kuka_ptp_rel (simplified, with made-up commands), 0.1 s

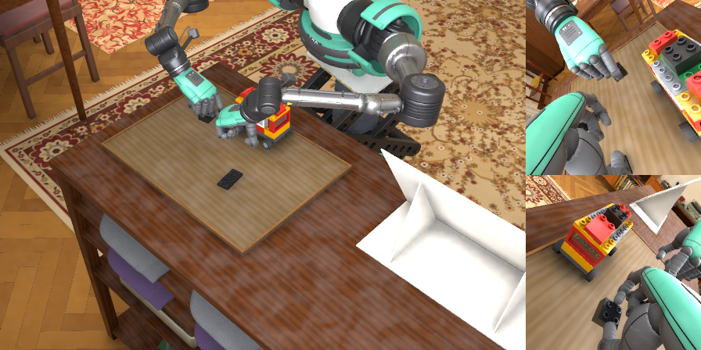R joints 106 19 -79 73 118 -80 -60, 543 46 888, 1 1 -100, -39 92 1, 16, tips 17 25 107, 17 67 108, 7 45 63, -10 42 56, -22 42 51. L joints 124 64 -99 101 121 -65 -39, 540 195 908, -1 0 -100, -32 95 0, 23, tips 17 -21 106, 17 -73 107, 6 -44 74, -10 -40 66, -21 -39 59. Torso joints 125. Base. Camera 1163 1217 1969, -40 -59 -70, -82 57 -1

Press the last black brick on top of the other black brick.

R: PTP_REL {A1 1.35, A2 -0.09, A3 1.00, A4 1.84, A5 0.06, A6 -0.08, A7 3.34}
R: GRIP(0.5)
L: PTP_REL {A1 -2.05, A2 -1.30, A3 0.13, A4 -3.72, A5 0.31, A6 0.45, A7 -2.83}
